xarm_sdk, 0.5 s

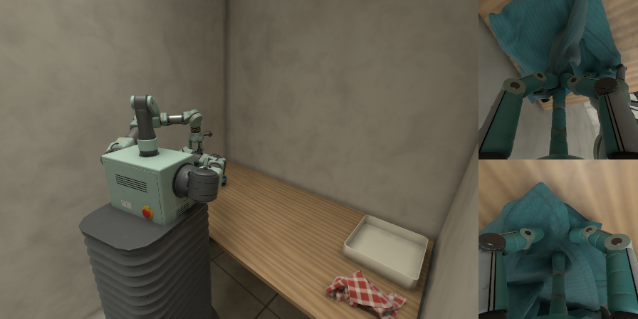R 464 197 852, 1 -1 -100, -19 98 -1, 35, tips 0 -29 145, 21 12 143, -20 12 143. L 592 212 1060, 19 10 -98, -24 -96 -14, 2, tips 0 11 144, 8 -4 142, -7 -3 142. Base. Camera -514 -616 1531, 84 41 -36, 44 -90 2
right.set_servo_cartesian([463.6, 197.2, 852.3, -179.4, 0.5, -168.8])
right.set_gripper_position(208)
right.move_thumb(0.0, -29.4, 144.6)
right.move_index(20.6, 11.9, 143.2)
right.move_middle(-19.8, 11.9, 143.1)
left.set_servo_cartesian([592.1, 212.5, 1060.1, -171.7, -9.2, -15.1])
left.set_gripper_position(13)
left.move_thumb(0.0, 10.6, 143.5)
left.move_index(7.6, -4.3, 142.2)
left.move_middle(-7.3, -2.9, 142.5)
base.move(0.0, 0.0, 0.0)

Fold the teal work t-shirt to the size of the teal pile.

right.set_servo_cartesian([462.7, 197.9, 847.9, -179.7, 0.2, -168.6])
right.set_gripper_position(74)
right.move_thumb(0.0, -18.0, 143.4)
right.move_index(12.6, 7.2, 142.5)
right.move_middle(-11.3, 6.6, 142.5)
left.set_servo_cartesian([592.2, 212.7, 1060.2, -171.7, -9.3, -15.1])
left.set_gripper_position(91)
left.move_thumb(0.0, -9.2, 130.6)
left.move_index(-16.2, 9.2, 123.1)
left.move_middle(16.6, 10.0, 123.2)
base.move(0.1, 0.1, 0.0)
